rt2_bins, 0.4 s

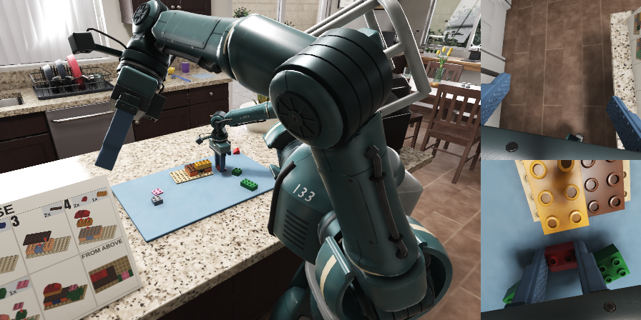R 224 -637 31, 1 0 -100, 38 -92 0, 31. L 433 96 451, 39 49 -78, 28 -87 -41, 110. Base. Camera 300 500 646, -13 -88 -46, -99 14 1

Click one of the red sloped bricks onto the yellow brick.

0 129 128 139 128 128 128 255 128 128 128 128 128 128 0 128 128 128
